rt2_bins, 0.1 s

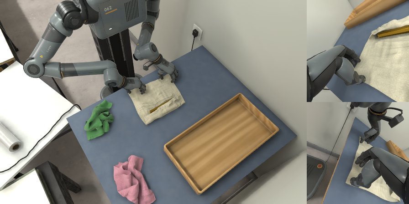R 306 -72 817, 0 3 -100, 24 97 3, 47, tips 17 15 123, 26 78 125, 6 78 125, -15 78 121. L 340 126 817, 3 2 -100, -74 -67 -3, 46, tips 17 -16 123, 26 -77 125, 6 -78 125, -15 -78 121. Base. Camera 984 -365 1938, -43 26 -87, 54 84 -1

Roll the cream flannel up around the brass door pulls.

0 128 128 128 128 128 128 133 128 128 128 128 128 128 128 128 128 128 128 128 128 128 128 128 128 128 134 128 128 128 128 128 128 128 128 128 128 128 128 128 128 128
